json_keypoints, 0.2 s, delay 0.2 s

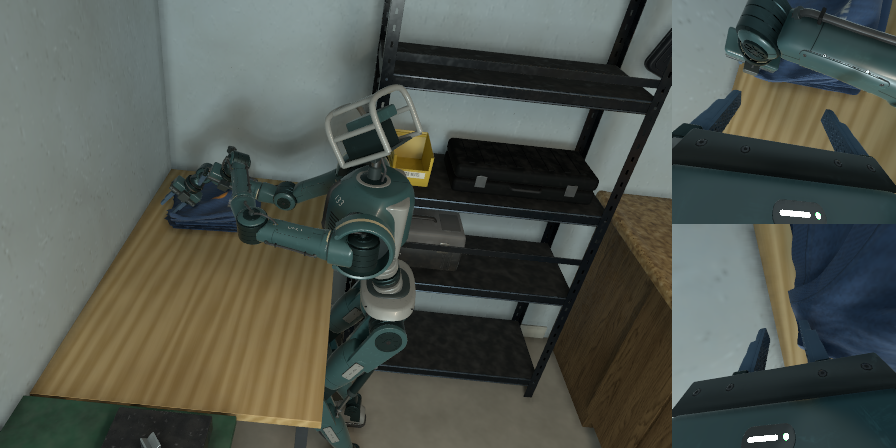R 746 -302 892, 68 3 -73, -73 -8 -68, 42. L 543 -213 1043, 45 -44 -78, -89 -13 -44, 110. Base. Camera 136 1404 2025, -1 -83 -55, -99 -5 9
{"right": {"points": [664.8, -306.1, 980.4, 768.8, -299.9, 913.3, 723.7, -304.8, 871.4]}, "left": {"points": [488.7, -160.4, 1136.8, 485.1, -221.1, 1014.6, 600.5, -204.2, 1071.8]}, "base": [0.0, 0.0, 0.000]}

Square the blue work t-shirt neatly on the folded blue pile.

{"right": {"points": [666.5, -306.5, 979.6, 771.0, -299.8, 913.4, 726.2, -304.5, 871.1]}, "left": {"points": [488.6, -160.3, 1136.6, 485.1, -221.1, 1014.5, 600.5, -204.0, 1071.8]}, "base": [-0.1, 0.0, 0.000]}
